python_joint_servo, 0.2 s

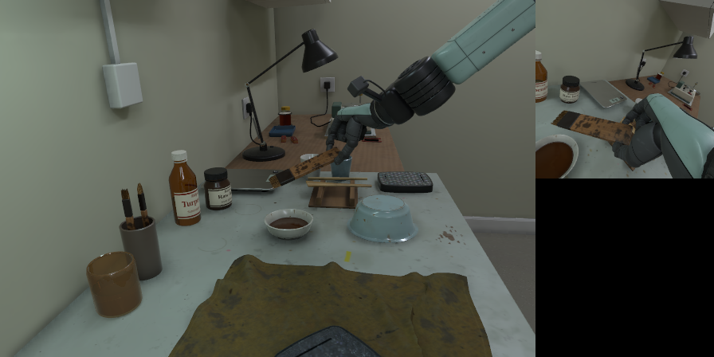R joints 38 30 64 121 -123 37 137, 552 130 160, 37 24 -90, 91 -28 31, 18, tips 15 24 124, 14 70 125, 6 45 63, -10 42 56, -22 42 51. Camera -38 663 384, 80 -49 -33, -54 -84 -6
arm.servo_j([0.657, 0.526, 1.109, 2.117, -2.150, 0.648, 2.398])
arm.gripper.move(0.018)
arm.move_thumb(0.015, 0.024, 0.124)
arm.move_index(0.014, 0.070, 0.125)
arm.move_middle(0.006, 0.045, 0.063)
arm.move_ring(-0.010, 0.042, 0.056)
arm.move_little(-0.022, 0.042, 0.051)

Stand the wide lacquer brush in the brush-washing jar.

arm.servo_j([0.544, 0.458, 1.087, 2.089, -2.130, 0.613, 2.265])
arm.gripper.move(0.003)
arm.move_thumb(0.017, 0.044, 0.119)
arm.move_index(0.017, 0.050, 0.120)
arm.move_ring(-0.011, 0.042, 0.056)
